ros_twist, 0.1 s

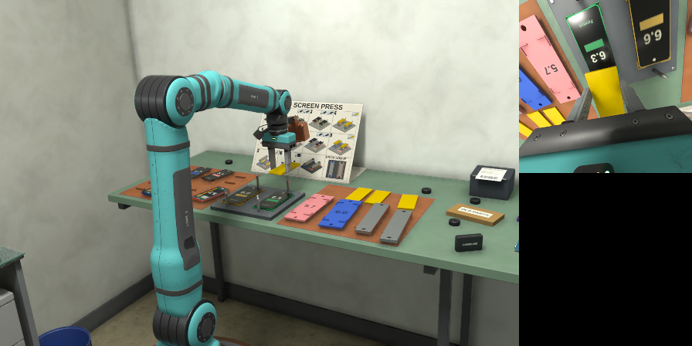R 605 -174 114, 0 -1 -100, 43 90 -1, 51. Base. Camera -1101 -532 683, 92 23 -32, 22 -97 -7

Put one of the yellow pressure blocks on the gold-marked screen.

twist: {linear: {x: -0.065, y: 0.234, z: 0.004}, angular: {x: -0.01, y: -0.04, z: 0.15}}
gripper: {position: 0.047}
cmd_vel: {linear: {x: 0.000, y: 0.000}, angular: {z: 0.00}}
